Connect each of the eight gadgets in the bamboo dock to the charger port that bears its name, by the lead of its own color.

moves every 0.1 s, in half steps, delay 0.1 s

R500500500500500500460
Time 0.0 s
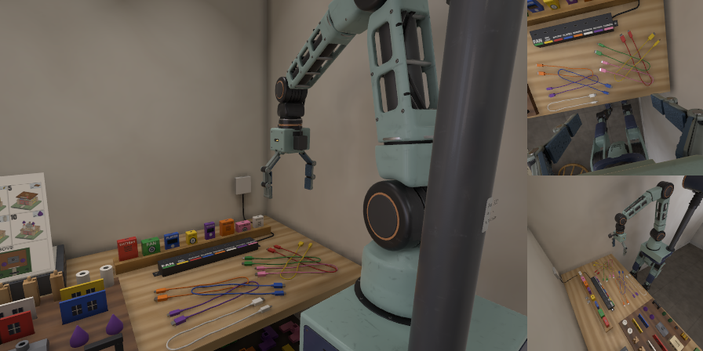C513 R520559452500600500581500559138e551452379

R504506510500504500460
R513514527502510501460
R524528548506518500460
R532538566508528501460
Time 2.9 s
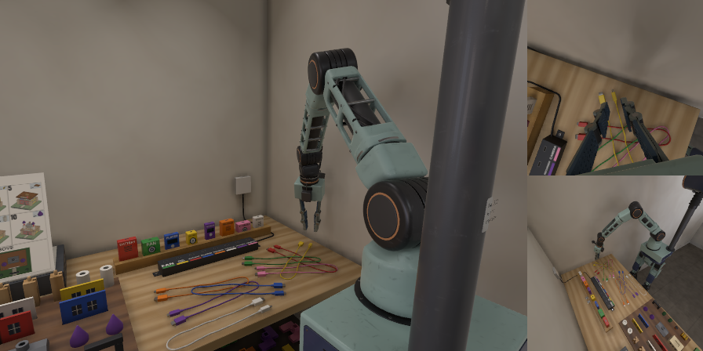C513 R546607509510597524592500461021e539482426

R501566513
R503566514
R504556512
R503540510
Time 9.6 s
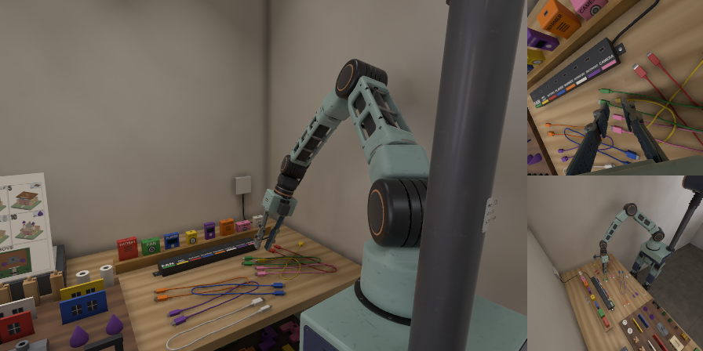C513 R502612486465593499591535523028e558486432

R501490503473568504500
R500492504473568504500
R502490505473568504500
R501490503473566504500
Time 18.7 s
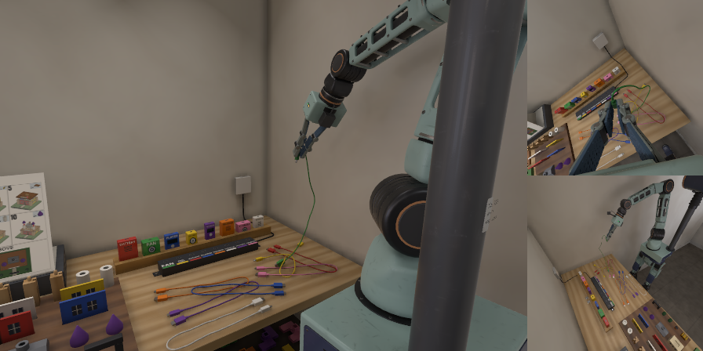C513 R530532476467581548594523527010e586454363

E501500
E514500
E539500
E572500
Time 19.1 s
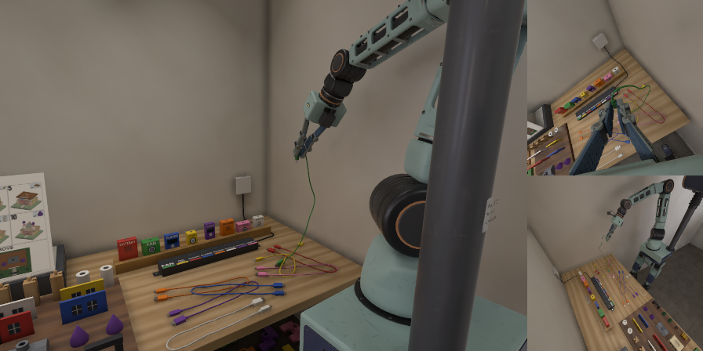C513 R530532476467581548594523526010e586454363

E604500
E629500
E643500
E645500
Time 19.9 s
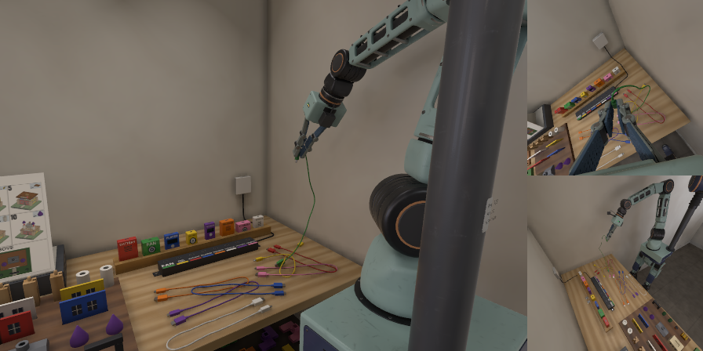C513 R530532476467581548594523526010e586454363

hold
hold
hold
hold
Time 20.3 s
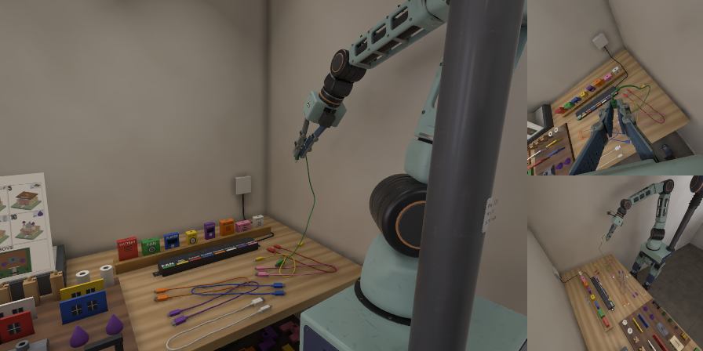C513 R530532476467581548594523526010e586454363

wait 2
R502500500
R502496502
R502486504498502498500
R502474508
R505460512498502496500e476492499
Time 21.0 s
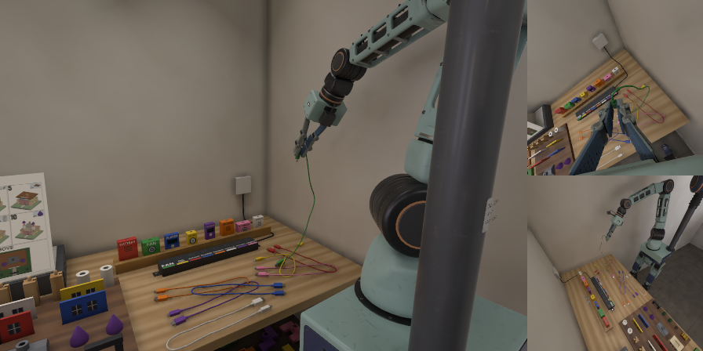C513 R531531476467581548594523526010e585454363

R505448514498502496500e462490496
R501438516498502494500e448486496
R499434516498504494500e438486499
R495438514496504494500e434488503
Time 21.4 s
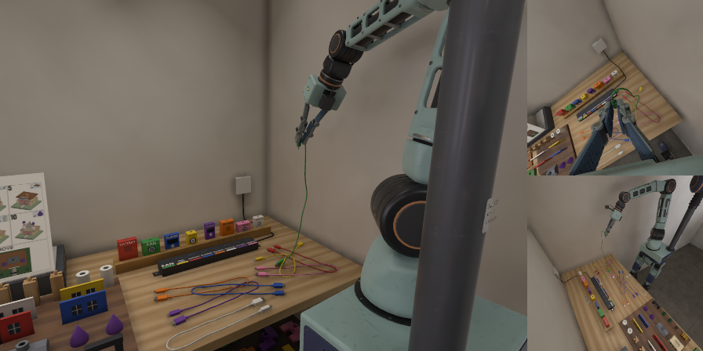C513 R532520479471583547595520524010e578452363

R492446510496502494500e438492507
R488450511498500494500e444494508
R486454509498500494500e452498512
R484456509496500494500e457500516
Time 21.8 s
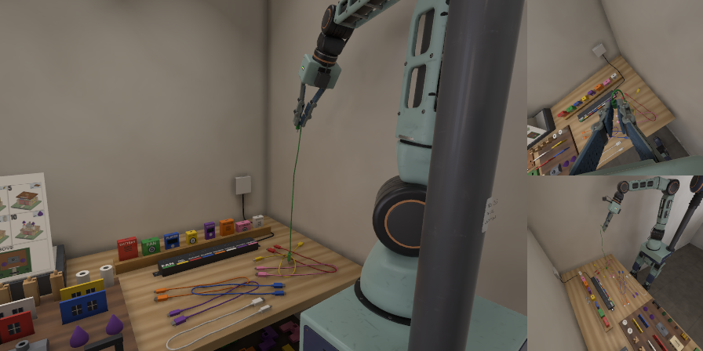C513 R530506482476586545596516522010e562450365

R482460509496500494500
R478464509496500494500
R476468509496500494500e471504525
R474472511496500492500e477504531
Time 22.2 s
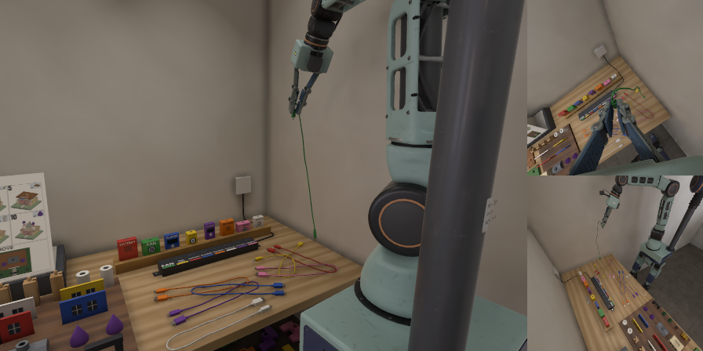C513 R526498484479588542597512521010e556450368

R477476513496500492500e480506537
R475482513496500492500e484508537
R474488511496498492500e488508537
R482490511496498492500e492508536
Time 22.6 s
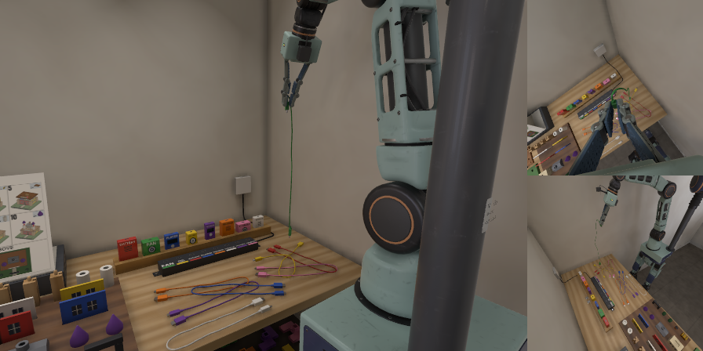C513 R520493486485591539598507521010e550452378

R489494513496500494500e496508534
R493494512496500494500e499508532
R496494510496500494500e501506530
R500496508e503506524
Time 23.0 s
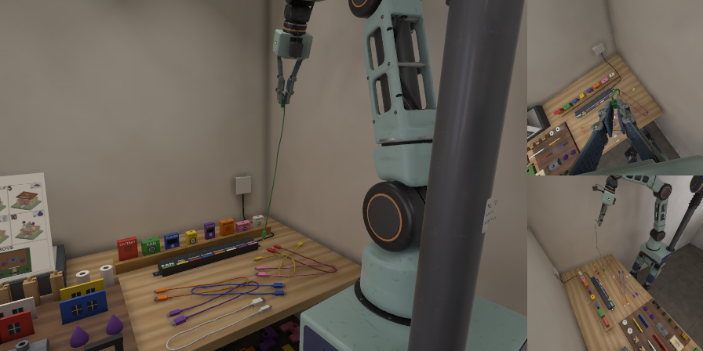C513 R518491489490593535598502521010e550453385

R502496506498500496500e503506520
R502496504e503506518
R502498504498500498500e501504512
Re500502508
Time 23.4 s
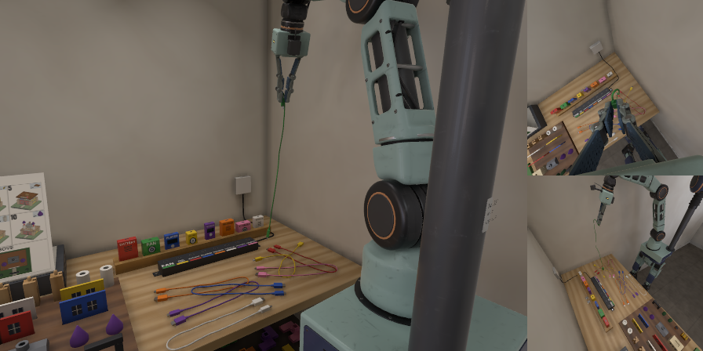C513 R518491490492594534598501521010e550455388

hold
hold
R500498500
hold
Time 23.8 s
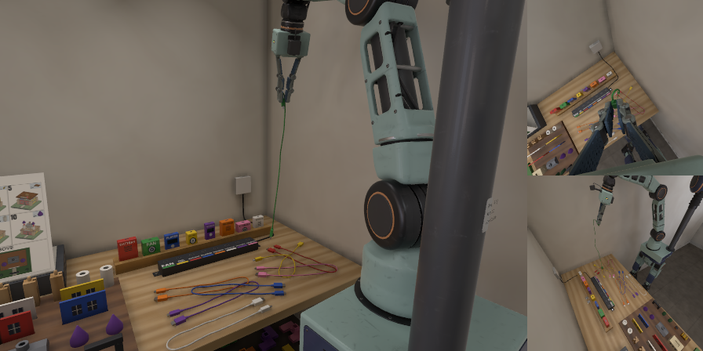C513 R518491490492594533598500521010e551455389

hold
E496500
E478500
E449500
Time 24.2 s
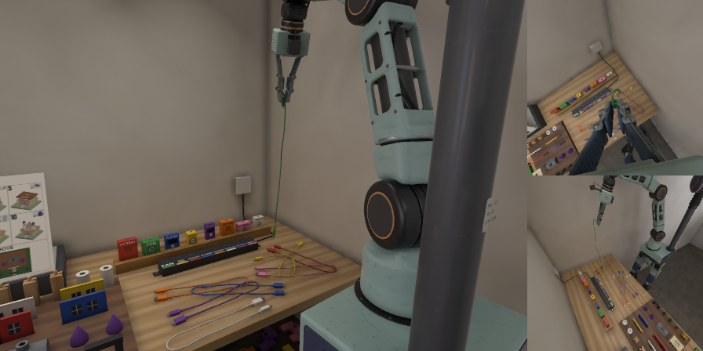C513 R518491490492594533598500521010e551455389

E415500
E385500
E364500
E355500
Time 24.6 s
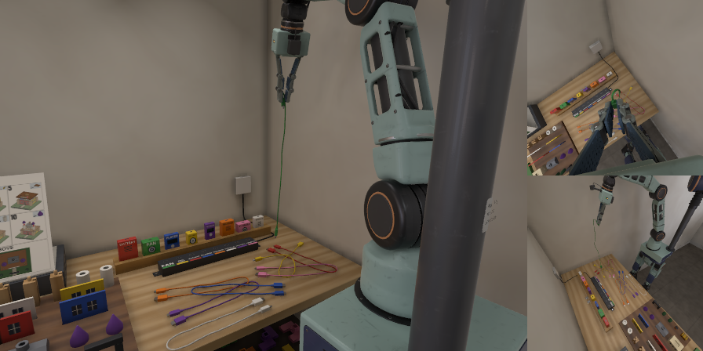C513 R518491490492594533598500521010e551455389

E358500
E372500
E398500
E433500
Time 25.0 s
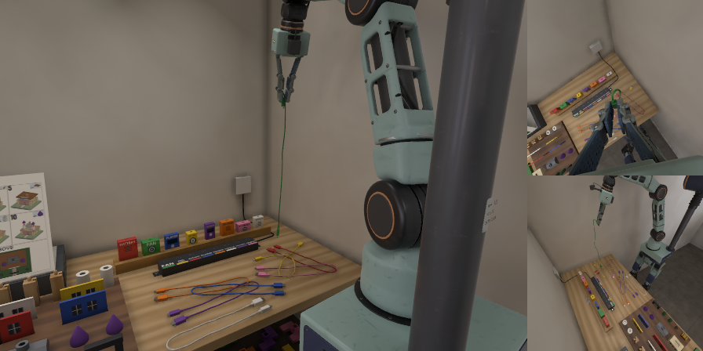C513 R518491490492594533598500521010e551455389

hold
hold
hold
hold
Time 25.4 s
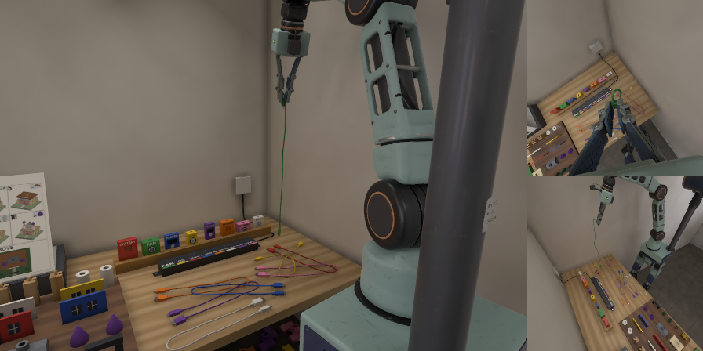C513 R518491490492594533598500521010e551455389

hold
hold
hold
hold
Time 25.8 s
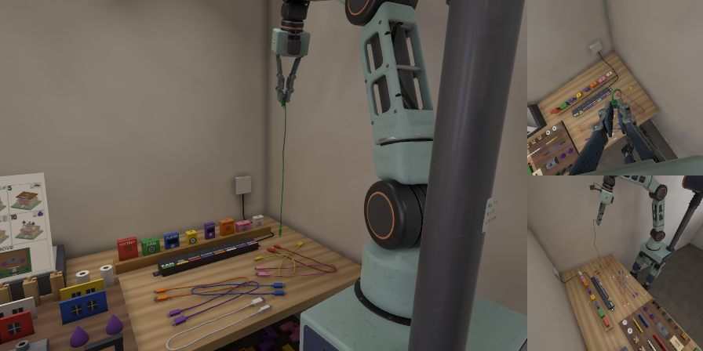C513 R518491490492594533598500521010e551455389

hold
hold
hold
hold
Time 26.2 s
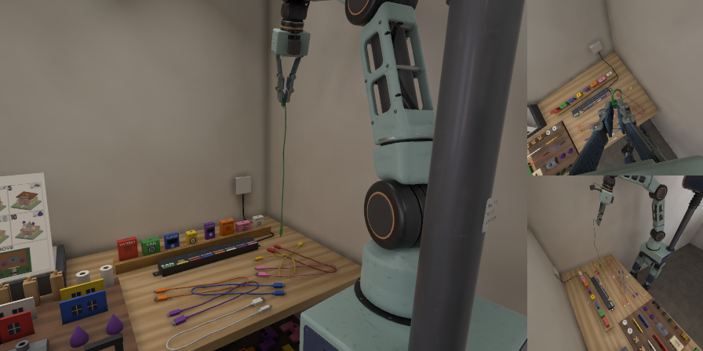C513 R518491490492594533598500521010e551455389

hold
hold
hold
hold
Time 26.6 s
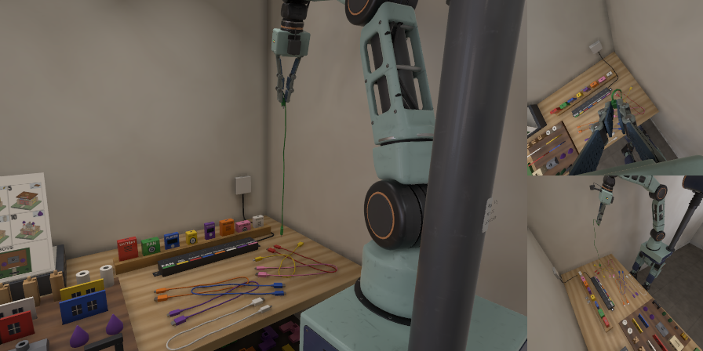C513 R518491490492594533598500521010e551455389

hold
hold
hold
hold
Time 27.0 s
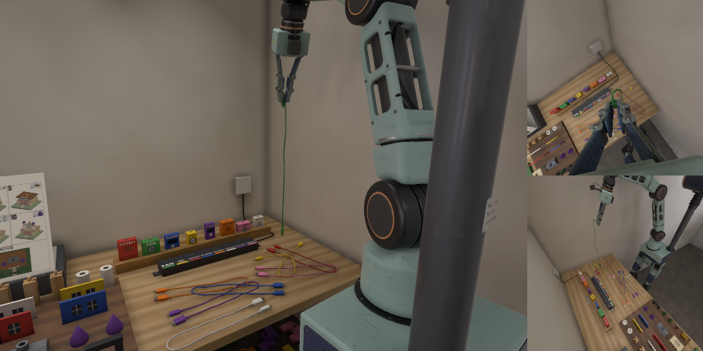C513 R518491490492594533598500521010e551455389

hold
hold
hold
hold
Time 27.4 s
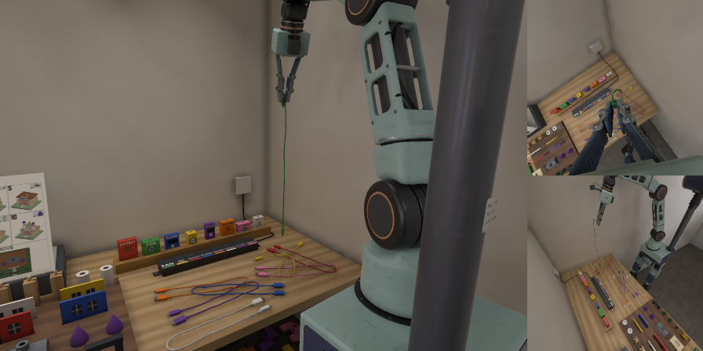C513 R518491490492594533598500521010e551455389

hold
R494500498
R488502493
R480502490
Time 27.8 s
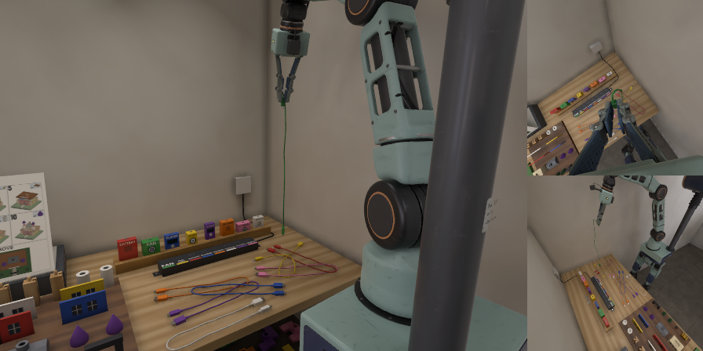C513 R517491490492594533598500521010e550455389

R475502486
R466506482
R457508478
R448512473
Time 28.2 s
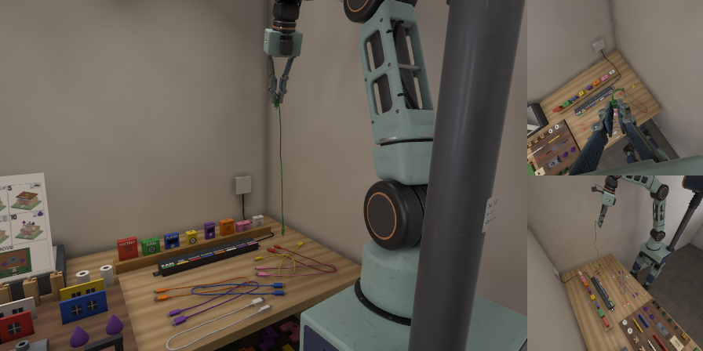C513 R510492486493594533598500521010e549454386

R443518471
R438526467
R434534465
R432548464
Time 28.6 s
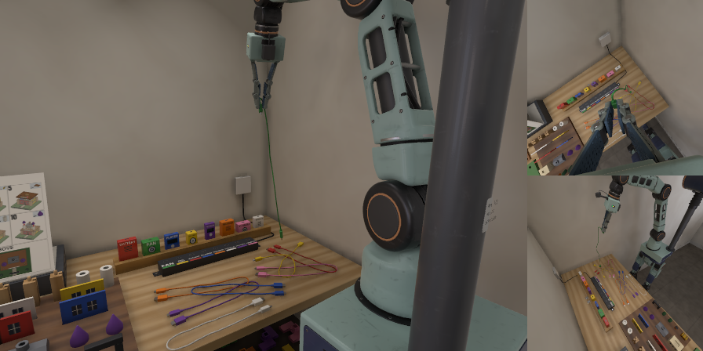C513 R497497479493594534598500521010e547453383

R432558466
R434566467
R434568465
R438568467
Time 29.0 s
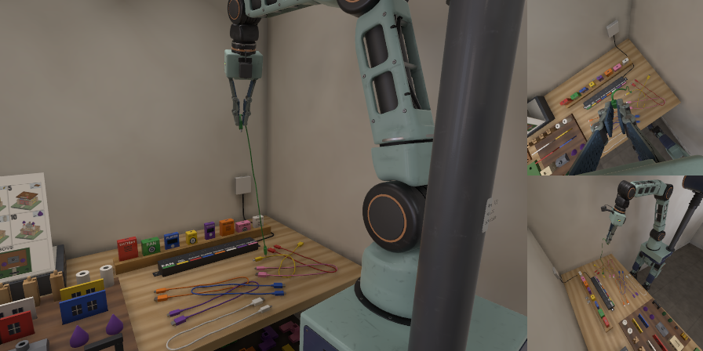C513 R484509473493594534598500521010e545453382

R438570467
R437570468
R435568468
R436568466504498501500
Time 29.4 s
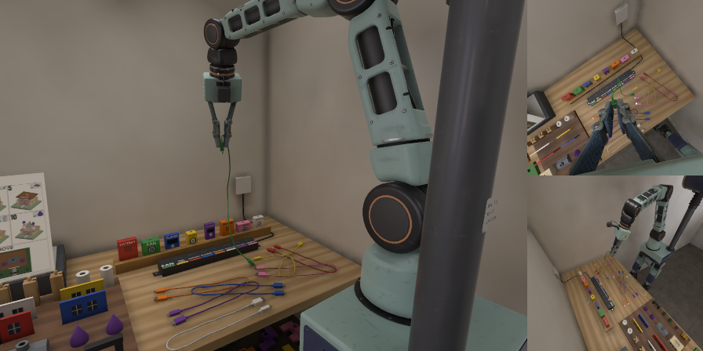C513 R469526465493594534598500521010e539455383

R437568464506494502500
R438568462509492506500
R438568462510492506500
R437566464511490504500
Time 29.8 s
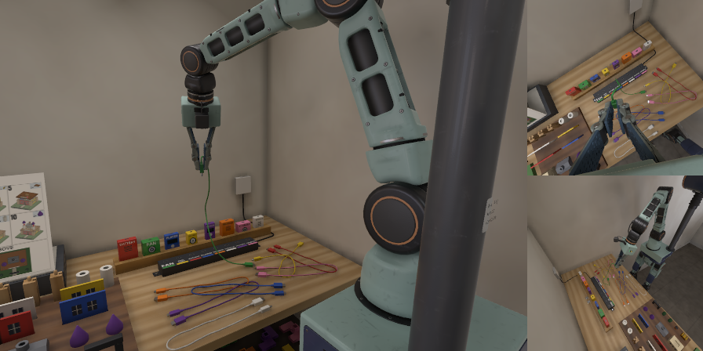C513 R457540458490592538597501525010e536456383

R434566467511490504500
R432570477511490504500
R432570488511490504500
R432568503512490507500
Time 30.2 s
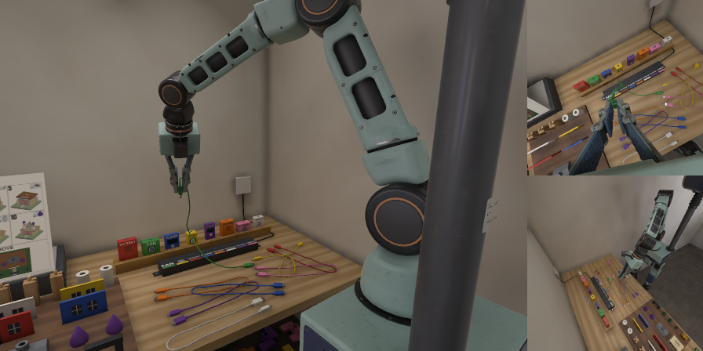C513 R442554452484588545595501532010e528458384

R432566518512488507500
R435564534513488505500e445540530
R439560551513490505500
R445556562512490507500
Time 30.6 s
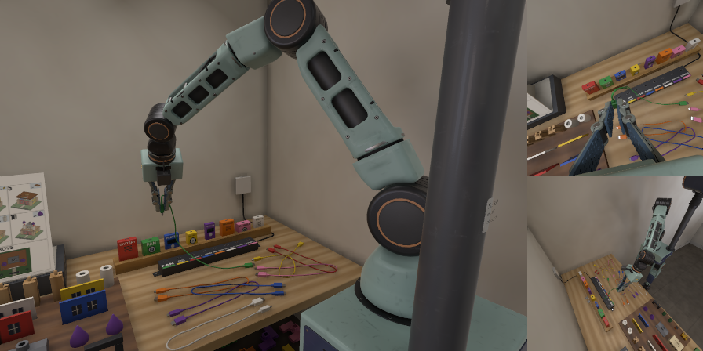C513 R426570458477583551592501540010e512469391

R449554568512490507500
R452552571513490505500
R454552572515490506500
R457556571515488506500
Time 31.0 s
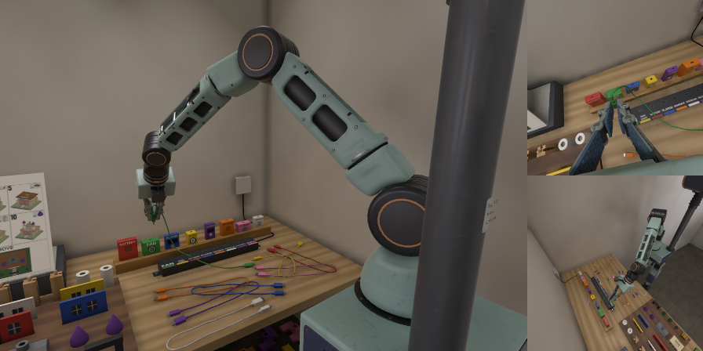C513 R417581470471578556589500546010e504477396

R461558566513490505500
R472552553511492504500
R481544536507494505500
R490530520
